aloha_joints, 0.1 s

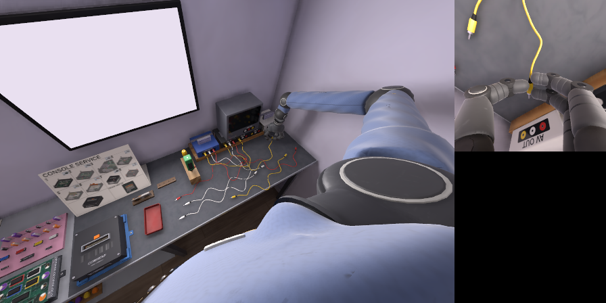R joints 58 72 -84 82 -60 -11 51, 659 -732 61, 7 -7 -99, 69 72 0, 2, tips 0 -14 159, 15 10 160, -15 12 161. Torso joints 937. Base. Head -29 52. Camera 122 -47 926, 54 -29 -79, -48 -88 0
[1.006, 1.250, -1.465, 1.430, -1.053, -0.199, 0.897, 0.01, 0.000, -0.014, 0.159, 0.015, 0.010, 0.160, -0.015, 0.012, 0.161, 0.937, 0.000, 0.000, 0.000, -0.499, 0.901]

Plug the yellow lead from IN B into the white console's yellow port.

[1.039, 1.272, -1.471, 1.385, -1.063, -0.138, 0.616, 0.00, 0.000, 0.004, 0.147, 0.015, -0.003, 0.151, -0.015, -0.003, 0.151, 0.937, 0.000, 0.000, 0.000, -0.501, 0.900]
